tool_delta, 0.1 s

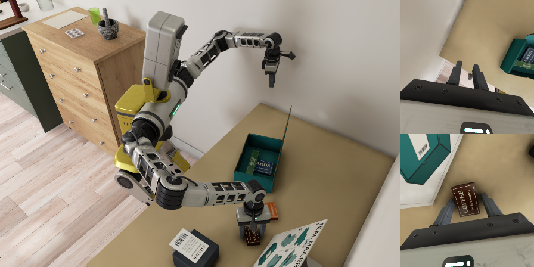R 156 1066 613, 1 98 -17, -100 0 -8, 63. L 314 858 1277, 10 99 -4, -33 0 -94, 26. Base. Camera 1082, -2 68 74, 100 3 0

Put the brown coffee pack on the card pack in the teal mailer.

R500500500500500500497 L500500500 B500500500
